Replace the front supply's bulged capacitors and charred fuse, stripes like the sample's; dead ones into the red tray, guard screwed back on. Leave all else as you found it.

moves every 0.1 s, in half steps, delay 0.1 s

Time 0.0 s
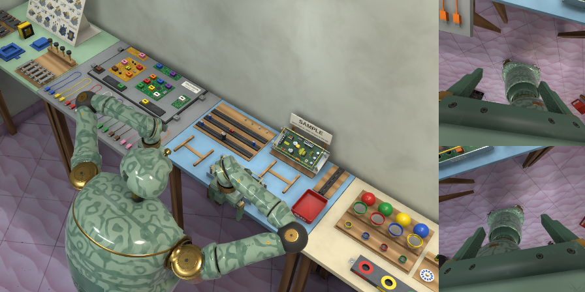C549 R512856490500600499575500434110e558812437 L445865545500600500576500435110e383816582

hold
R498494498 L498494498e498488496
R498480498e493478492 L498480498e491464489
R498462496502500498500e489458489 L498462496502500498500e487442483
R498450496e485446485 L498450496e486430479
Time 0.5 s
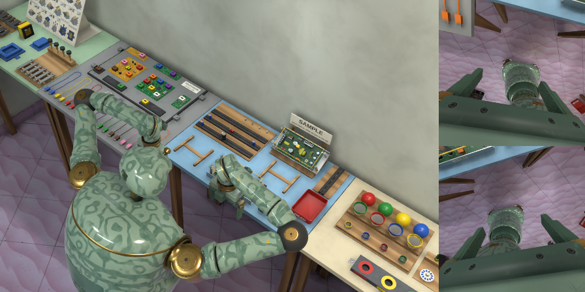C549 R512852490500600499575500434110e558810436 L445862545500600500576500435110e382813581

R498446498e485444485 L498446498e488428479
R500446500e485444487 L500444500e488432479
R500452500e487450489 L500452500e493442482
R500456500e489454491 L500458500e493446484
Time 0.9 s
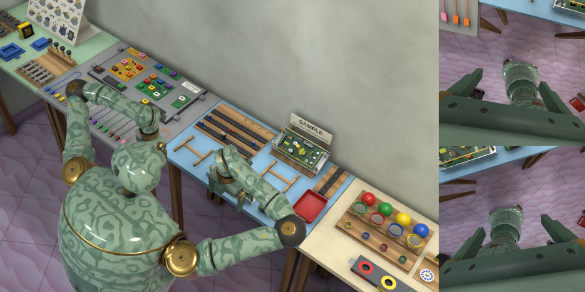C549 R511841490501600500575499434110e554797433 L444850545501600501576500435110e379797576

R500460500e489454491 L500460500e495446484
R500470500500500502500e489458491 L502470500e497452488
R500484502e494474494 L502484502498500502500e499466492
R502498502498500500500 Le502486496
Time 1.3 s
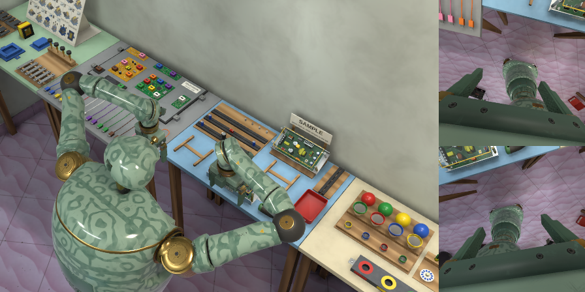C549 R511833490500600500575500434110e552787431 L445842545500600501576500435110e378786573

L500500500
hold
hold
R498496496
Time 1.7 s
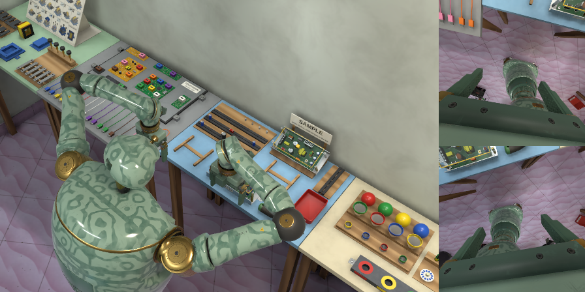C549 R512833491500600499575499434110e552786431 L445842545499600500576500435110e378784572

B501500500
B504499500
B508497501
B512496501
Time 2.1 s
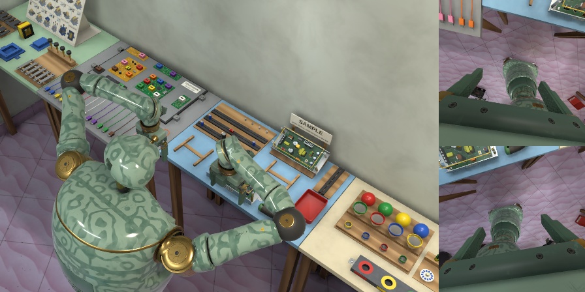C549 R512833491500600499575499434110e552786431 L446842546500600500576500435110e379784573

B515495501
B518494501
B521493502
B523493502
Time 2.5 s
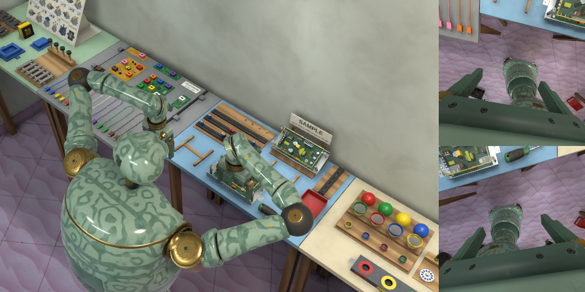C549 R519833495500600499576499434110e558786435 L452842550500600500576500435110e384784576

B524493501
B525492501
B524492502
B524492502
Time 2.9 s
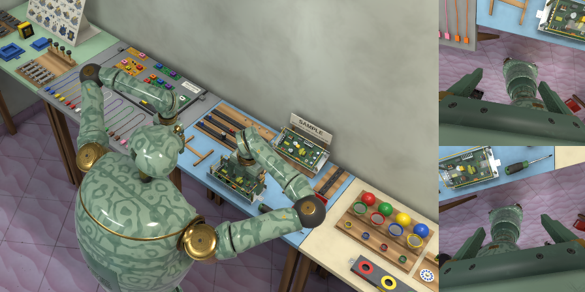C549 R527833501500600499576499435110e568786442 L460842555500600500576500435110e393784582

B523492502
B522493502
B519494501
B516495501
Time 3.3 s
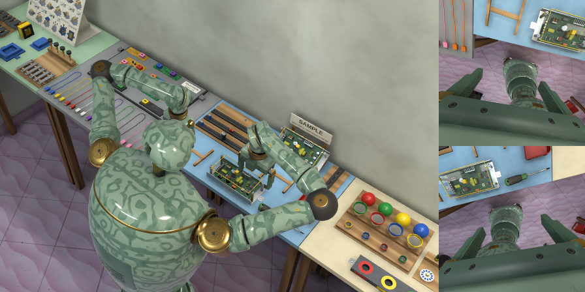C549 R537833508500600499576499435110e577786448 L470842561499600500577501436110e402784587

B513496501
B510497501
B506498500
hold
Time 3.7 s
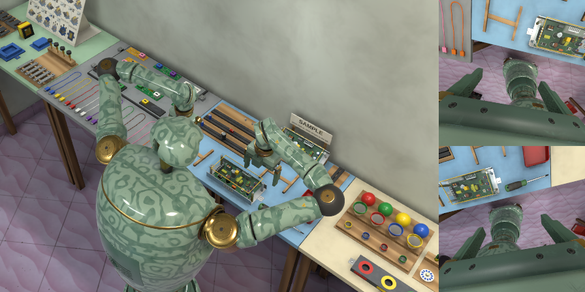C549 R542833511500600499576499436110e582786452 L474842564499600500577501436110e406784590

hold
hold
hold
R500500500
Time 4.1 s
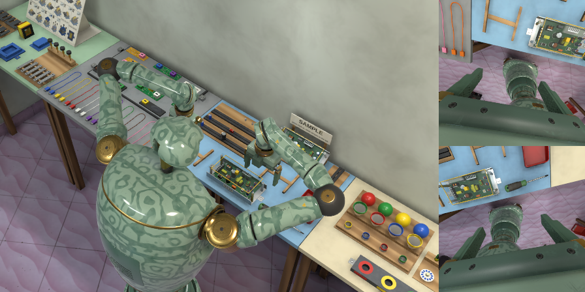C549 R542833511500600499576499435110e583786452 L474842564500600500577500436110e407784590

hold
hold
R504516502500516500460 L508496497500516500460
R512538503500536500460 L518494495500536500460
R521558507500554500462 L530490492500554500460
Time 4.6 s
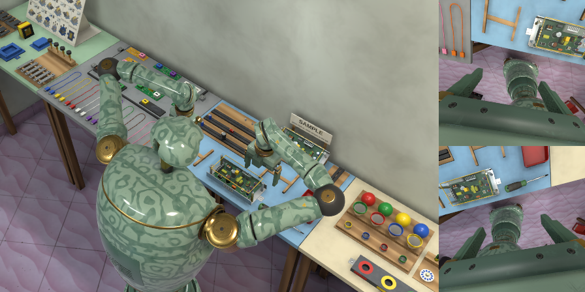C549 R542833511500600499575499434109e583787452 L474842564500600500576500435110e408784591

R523570506502566500500 L535488489500566500470
R525576508502572500500 L537488489500572500500
R525576508502574500500 L537488489500572500500
R525580508502576500500 L539486489500574498500
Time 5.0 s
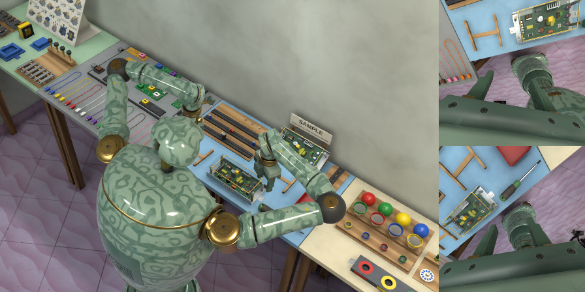C549 R547849513500600499534499406058e586797452 L482840562499600500534500406070e417785592

R525578508502574500500 L539486489500574498500
R523572508500570500500 L537488489502574500500
R521566507500564500500 L537488489502572500500
R516558505502552498500 L539486489500574498500
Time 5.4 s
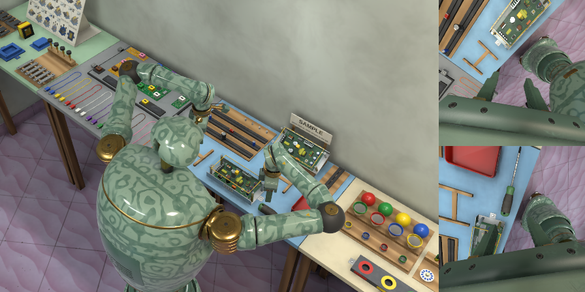C549 R552867514499600499478499402058e587808451 L491837560500600501478501402050e427788592

R512548503502540498500 L539486489500574498500e546526499
R510552503502534500500 L537488487500574500500e552530496
R510560503502528500500 L537488487500574500500e552524492
R506556502500518500500 L539488489500574500500
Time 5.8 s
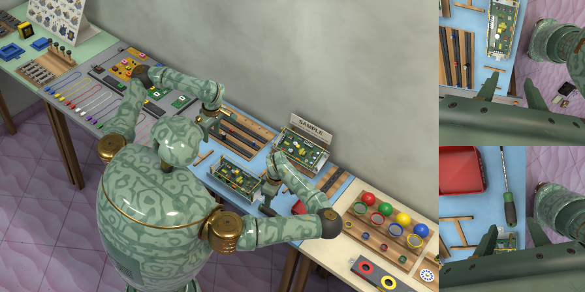C549 R556879515500600500447500415058e587816451 L499834558500600500429500429050e438793591

R502544502 L539486489500574498500
R498524500 L537486489500574498500
L535488489502574500500e539506485
L537488489502574500500e535496484
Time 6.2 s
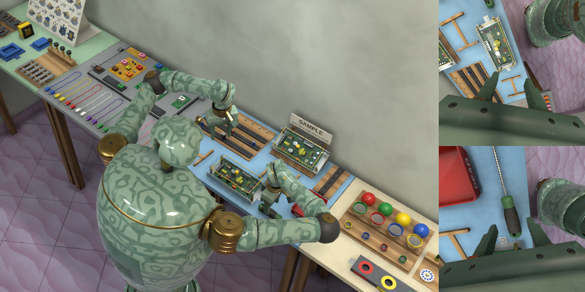C549 R556889516500600500440500420058e587822451 L507832556500600500404500473050e448797589

L539486489500574498500e533488482
R500498500 L539486489500572498500e531492482
L537486489500572498500e535496480
L537486487500574500500e533492478
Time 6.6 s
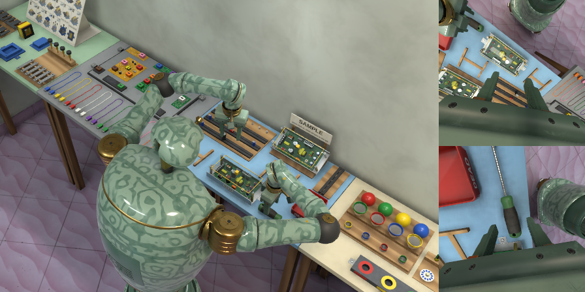C549 R556889516500600500440500420058e587822451 L516829553500600500404500529050e456795584

L535488489502570500500e531492478
L530490492502556498500e525496482
L520494493500538498500e513496489
L508496495500520498500
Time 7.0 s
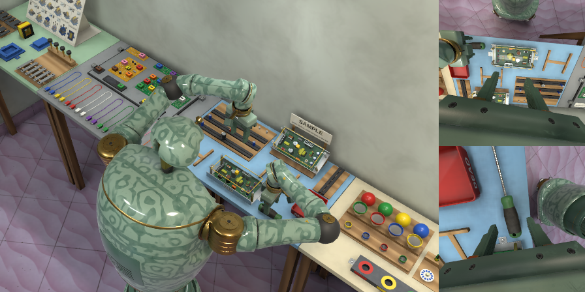C549 R556889516500600500440500420058e587822451 L525826551500600500436500576050e463794580

L502498498
hold
hold
R500514500500500498500
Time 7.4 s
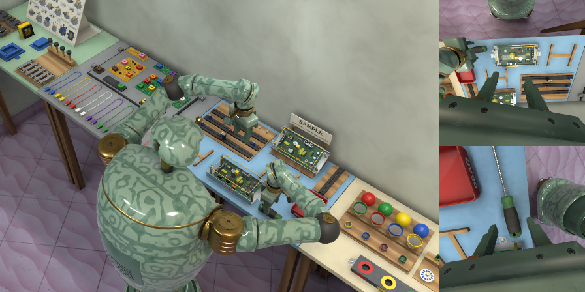C549 R556889516500600500440500420058e587822451 L526826550500600500443500582050e464793579

R500530500498498496500 L498498500
R498532500
R498528500500498498500
R500526498
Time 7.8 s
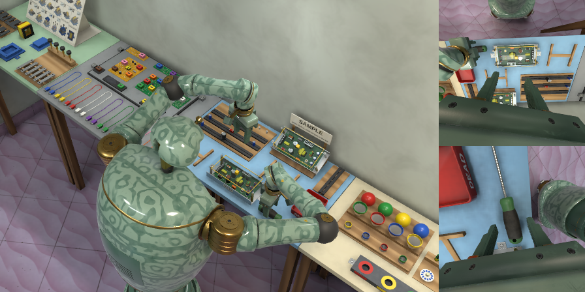C549 R556895516502600499441500419058e586824452 L526826551500600500442500582050e464793579

R500524498
R500522500
R498520500
R498512500
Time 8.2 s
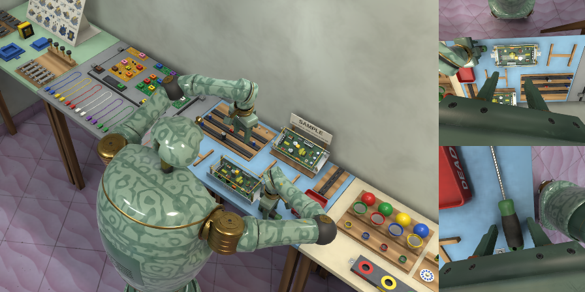C549 R556901516502600499442500419058e586827453 L526826550500600500442500582050e463793579

hold
hold
R500498498500500500460
R500498498500500500460
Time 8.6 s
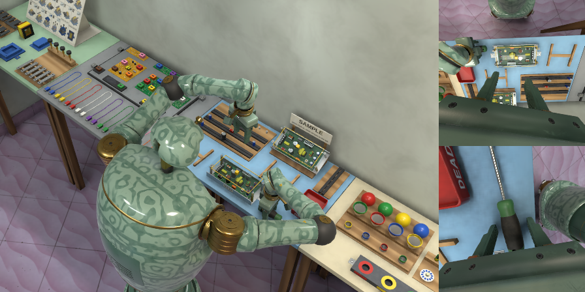C549 R556902516502600499442500419058e585828453 L526826550500600500442500582050e463793579

R500498500500500500460
R500498500500500500490
R500498500500500500490
R500498500500500500490
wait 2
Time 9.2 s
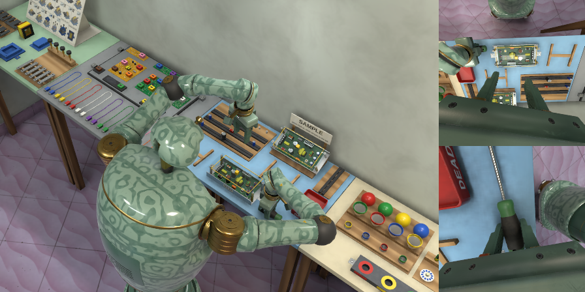C549 R556902516502600499442500419033e585828453 L526826550500600500442500582050e463793579

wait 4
R498498498
hold
hold
hold
R500478500 L504500496
R498454500 L507500489
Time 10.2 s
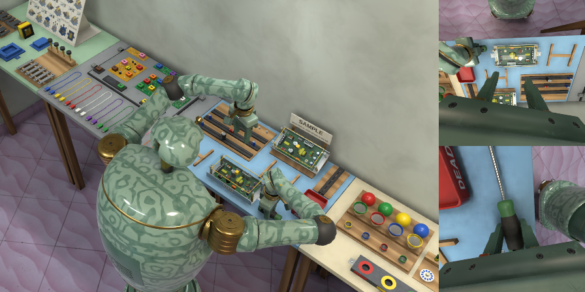C549 R556901516502600499442500419033e585828453 L526826550500600500442500582050e463793579

R496438502504502506500 L511500485
R494432504511504511500 L515500483
R492440507517504517500 L519500481
R491450511522504523500 L523502478
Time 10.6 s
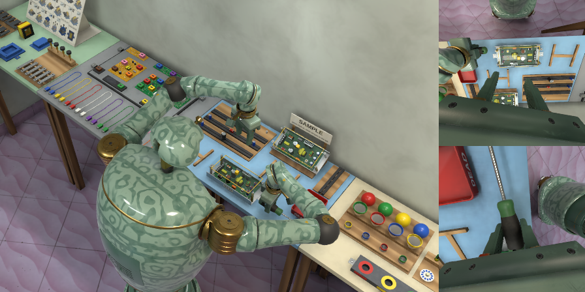C549 R556891516499600502441501420033e587823450 L528826548500600500442500582050e466793577

R491460511524506524500 L524502474
R489464513526506526500 L526502472
R487460515532506532500 L528502472500500500500
R487454517537508538500 L528502472
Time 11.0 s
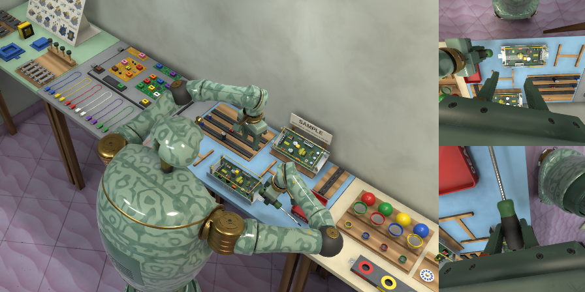C549 R554880519481596522436504423033e587824439 L534827542500600500442500582050e472793572

R487448519539510539500 L530502470
R485446519541510541500 L530502470
R485446517541508541500 L528502470
R487444517541508541500 L526502472
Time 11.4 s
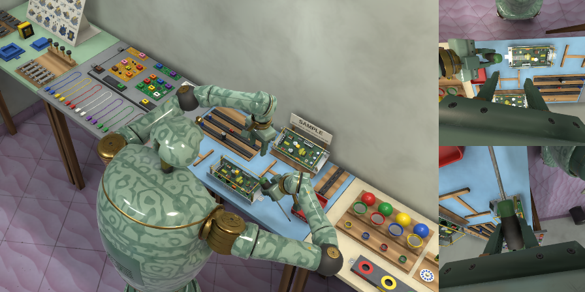C549 R551869523458576549429507429033e585827425 L541828536500600500443500582050e478793565

R489442517541510541500 L524502476
R491442517541510541500 L521502479
R491442517541510541500 L519500481
R493444515539510539500 L515500485
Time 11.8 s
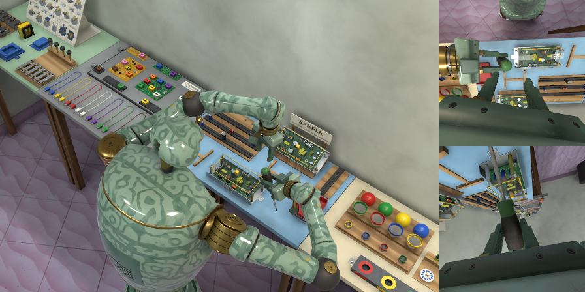C549 R549857527444542571423505437033e582831416 L546828531500600500442500582050e483793558

R495452512534508534500 L511500487
R495464508526506526500 L507500489
R496480504515504515500
R498492500
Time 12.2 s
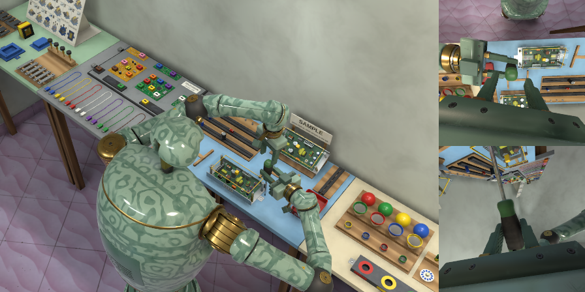C549 R548846530443508582418500443033e578840413 L549829528500600500442500582050e485794554

hold
hold
R498500500
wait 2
R498500500
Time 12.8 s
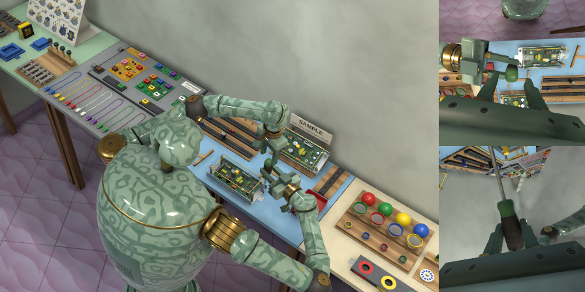C549 R548845530443505582418500443033e577841413 L549829528500600500442500582050e485794554

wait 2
L504514502502500500500
L506530504
L504540504502500502500
L500544502
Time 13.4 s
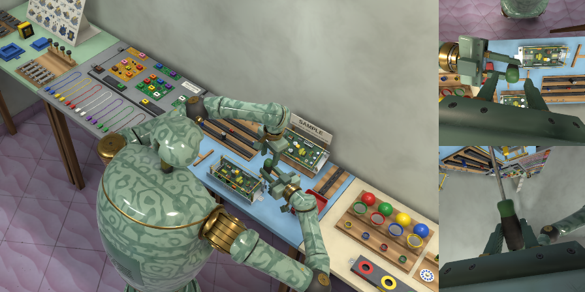C549 R548846530443505582418500443033e577841413 L550832528500600501443499582050e486796554

L498548500
L498546502
L500540500
L500532500
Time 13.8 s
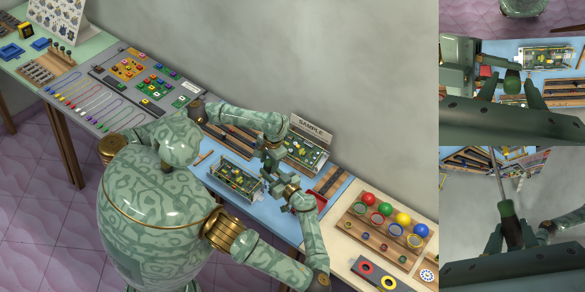C549 R548846530443505582418500443033e577841413 L550842528499600502442498582050e486803555

L498518498
L498504500
hold
L500498500500500498460
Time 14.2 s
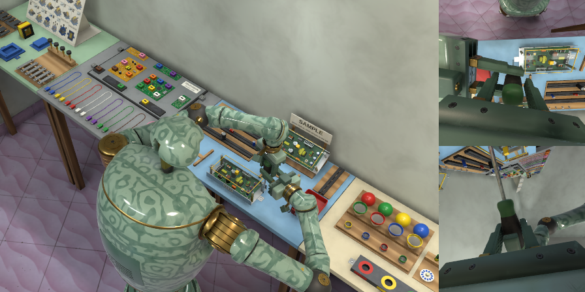C549 R548846530443505582418500443033e577841413 L550847528499600502443498582050e486806556

L500498500500500498460
L498500500500500500460
L498498498500500500490
L500498498500500500490
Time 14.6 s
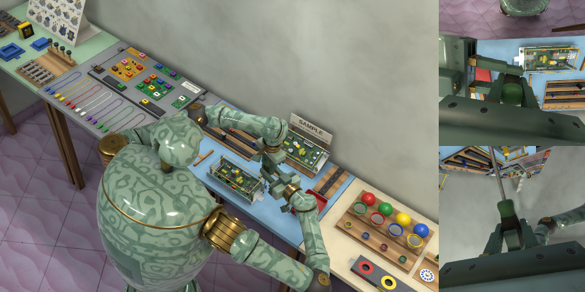C549 R548846530443505582418500443033e577841413 L550847529500600502442498582029e486806556

L500500498500500500490
hold
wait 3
R498498500500498500525
hold
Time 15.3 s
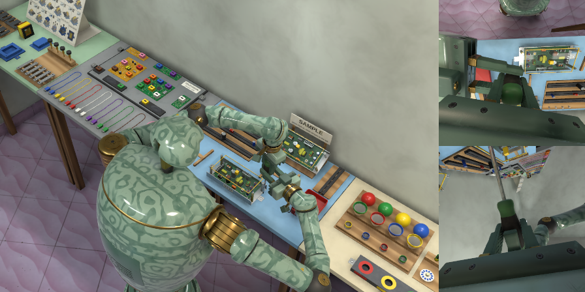C549 R548846530443505582418500443035e577841413 L550847529500600502442498582029e486806556

R498500500500500500500
hold
R505498490
R520496473
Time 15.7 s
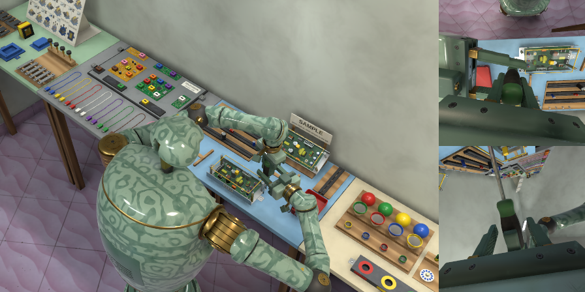C549 R548846530443505582418500443058e577841413 L550847528500600502442498582029e486807556

R533498454500498498500
R540498439500496494500
R538500439499490488500
R527504450501482480500
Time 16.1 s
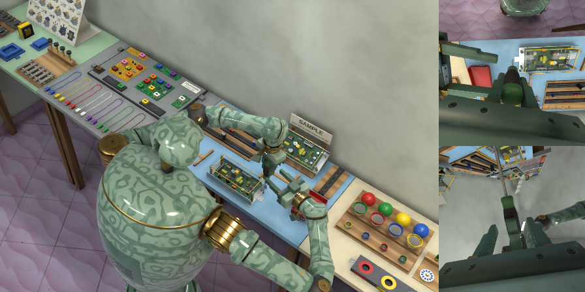C549 R555845519441507581419502441058e576835405 L550847528500600502442498582029e486807556

R515508463500478474500
R510510471498476472500
R508512473498472466500
R510516469499466458500
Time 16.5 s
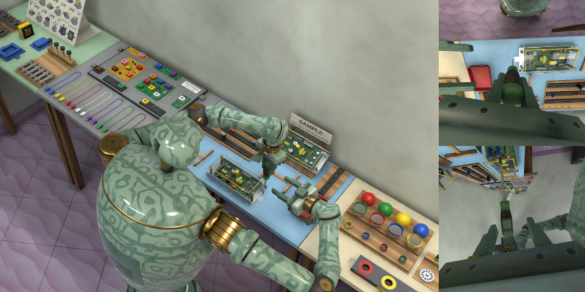C549 R559847511431520570432516428058e576830403 L550847529500600502442498582029e486807556

R512518465499460454500
R514520465499458452500
R515520463498458448500
R515520463496458448500
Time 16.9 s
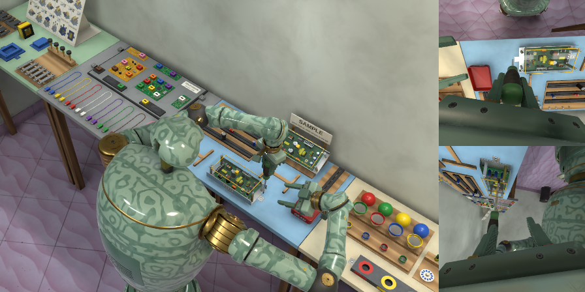C549 R561851504425543550461532414058e579830408 L550847529500600502442498582029e486806556

R517520463496458448500
R519520463498456446500
R522518464498458448500
R524518464498458448500
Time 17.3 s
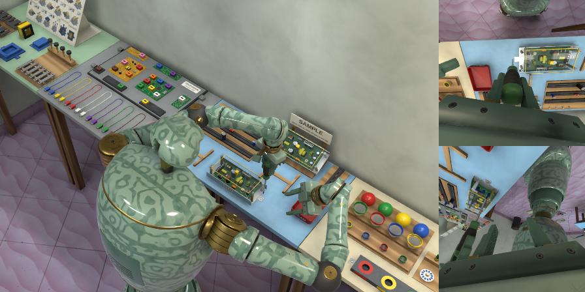C549 R566856495438575524510537408058e582827413 L550847529500600502442498582029e486806556

R524516464498456448500
R526516464496458448500
R528514466496458448500
R528514468498458448500
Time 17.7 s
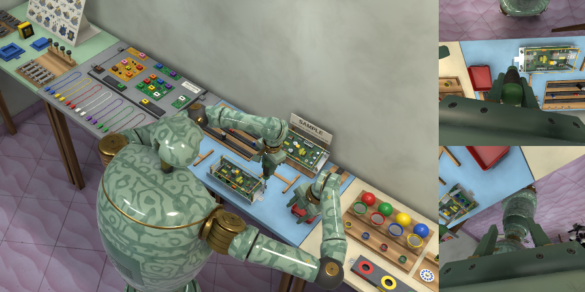C549 R572860487468594506552523418058e583822413 L550847529500600502442498582029e486806556

R524510472499464454500
R520508477497470462500
R511504485498480476500
hold
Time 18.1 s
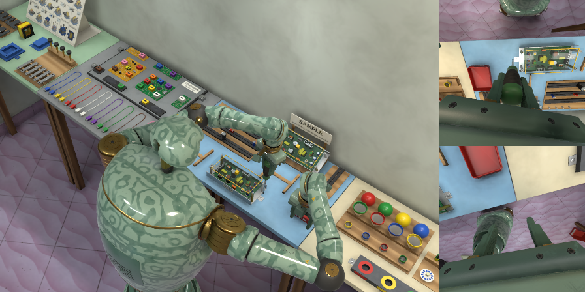C549 R577862482498600500575502434058e582819410 L550847528500600502442498582029e486806556

hold
R500500500
hold
L496496498500524500500
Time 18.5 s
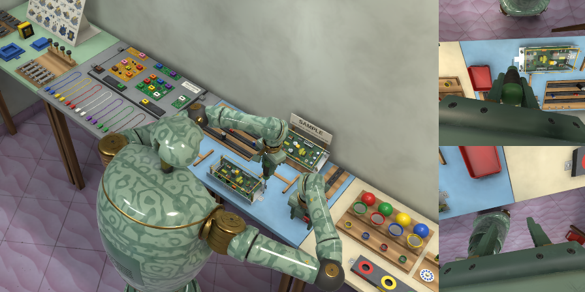C549 R577863481500600500577500436058e582818410 L550847529500600502442498582029e486806556

L492494499500564500500
L488494501500590500500
L482496503500598500500
L478498506500598500500e487512521
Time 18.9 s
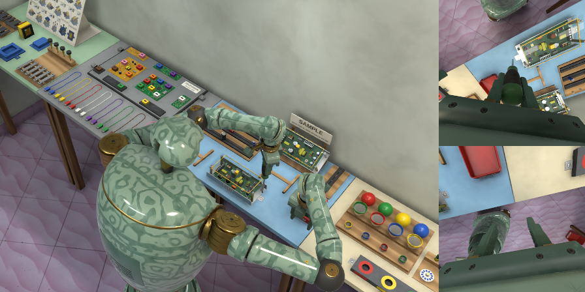C549 R577863481500600500576500436058e582818410 L549846529501600502490498599029e486810557

L476498506498598500500e484502525
L474498508498598502500e484504523
L474498508500598502500e483504521
L476500508500600500500e487514517
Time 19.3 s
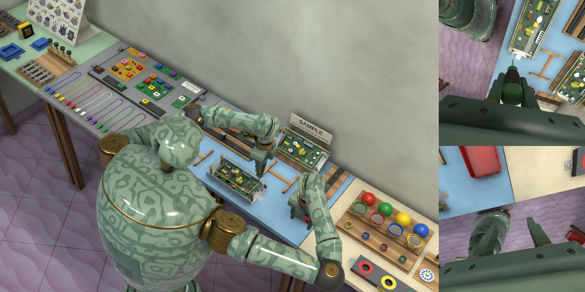C549 R577863481500600500576500436058e582818410 L543846530501600500561499579029e483812562

L478500508500598500500e495526508
L484500505500598502500
L488502505500598502500
L494502502502574500500
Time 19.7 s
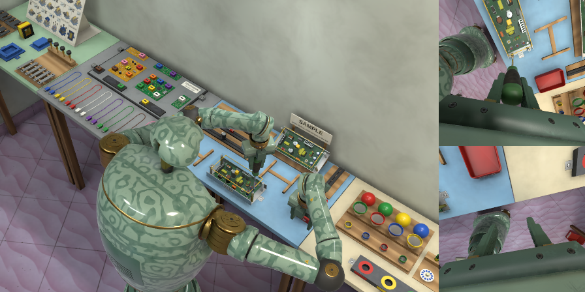C549 R577863481500600500576500436058e582818410 L540847532500600500599500515029e481817564

L498500500502534500500
L500498498500508500500
hold
hold
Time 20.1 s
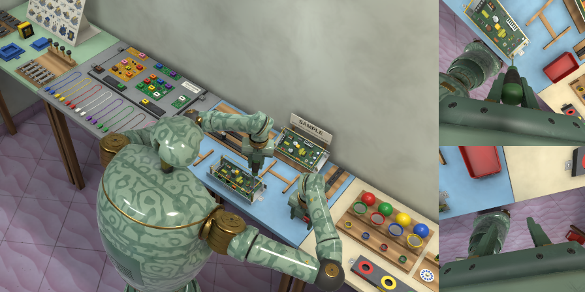C549 R577863481500600500576500436058e582818410 L539847532500600500600500490029e481821563

L498498500500500500500
L498500500
L498504500
L498510500
L498510500
L498506500
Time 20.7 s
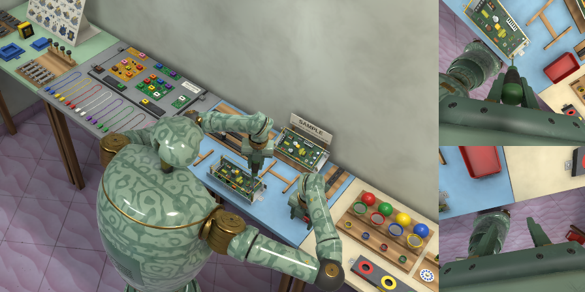C549 R577863481500600500576500436058e582818410 L539848532500600500600500490029e481822563

L500508500
L500512500
L500508498
hold
